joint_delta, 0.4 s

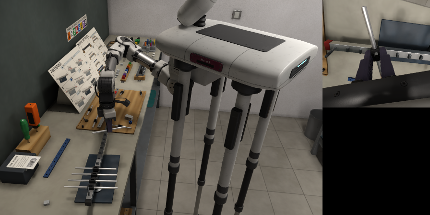R joints -7 108 -86 127 107 -83 70, 355 358 162, 0 -1 -100, -89 46 0, 15. Torso joints 679. Base. Camera -475 970 917, 55 -64 -53, -74 -67 4

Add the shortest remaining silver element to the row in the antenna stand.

R316512441358503516687485 B500500500
